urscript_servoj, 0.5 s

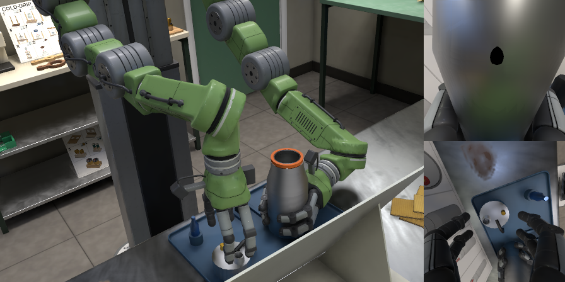R joints -8 40 37 23 137 123 -23, 663 -112 85, 0 0 -100, -98 20 0, 84, tips 19 -50 147, 18 50 147, -18 49 147, -18 -50 147. L joints 5 32 8 31 114 -97 12, 642 1 49, 22 -97 -13, -98 -22 0, 30, tips 18 26 144, 18 -20 143, -18 -21 143, -18 22 143. Torso joints 732. Base. Camera 1205 -391 638, -78 38 -50, 48 87 -9
servoj([-0.1469, 0.6921, 0.6377, 0.4053, 2.3907, 2.1527, -0.3963]) # right
rq_move(85) # right
set_thumb([0.019, -0.050, 0.147]) # right
set_index([0.018, 0.050, 0.147]) # right
set_middle([-0.018, 0.049, 0.147]) # right
set_ring([-0.018, -0.050, 0.147]) # right
servoj([0.0912, 0.5635, 0.1475, 0.5496, 1.9933, -1.6845, 0.2174]) # left
rq_move(194) # left
set_thumb([0.018, 0.026, 0.144]) # left
set_index([0.018, -0.020, 0.143]) # left
set_middle([-0.018, -0.021, 0.143]) # left
set_ring([-0.018, 0.022, 0.143]) # left
set_torso([0.732])
set_base([0.000, 0.000, 0.0000])

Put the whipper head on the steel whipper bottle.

servoj([-0.1479, 0.7003, 0.5586, 0.4256, 2.4359, 2.0745, -0.3494]) # right
set_middle([-0.018, 0.050, 0.147]) # right
servoj([0.0911, 0.5646, 0.1473, 0.5487, 1.9913, -1.6844, 0.2181]) # left
rq_move(224) # left
set_thumb([0.018, 0.002, 0.134]) # left
set_index([0.018, 0.000, 0.138]) # left
set_middle([-0.018, 0.010, 0.130]) # left
set_ring([-0.018, -0.009, 0.130]) # left
set_base([0.000, 0.000, 0.0001])
